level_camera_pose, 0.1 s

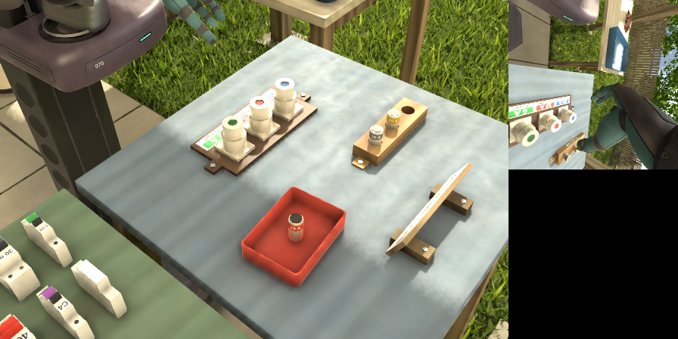R -90 458 795, 62 77 -18, 3 20 98, 80, tips 15 -1 125, 24 94 125, 7 94 125, -10 40 66, -21 39 60. Camera 659, -3 71 71, 100 5 0
R477614449562577482503520598080t500500500i500500500m500500500r500500500l500500500

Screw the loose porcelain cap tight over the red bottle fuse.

done
